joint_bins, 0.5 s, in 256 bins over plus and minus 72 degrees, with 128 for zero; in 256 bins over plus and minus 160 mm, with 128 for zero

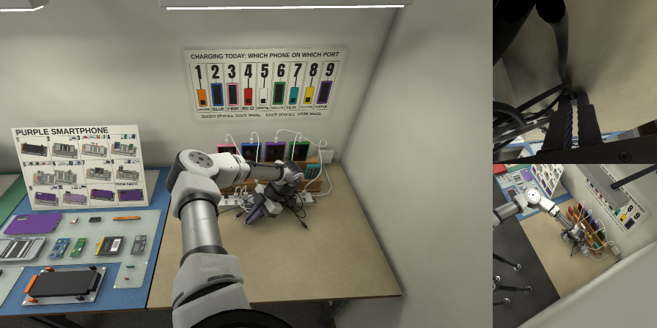R joints -19 87 121 82 -88 -99 4, 707 -37 16, -24 59 -77, -92 -38 -1, 8. Torso joints 690. Base. Head -3 44. Camera 252 -4 726, 72 -3 -69, -5 -100 0

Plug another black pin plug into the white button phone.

122 136 121 136 121 127 125 0 128 128 128 128 128 128
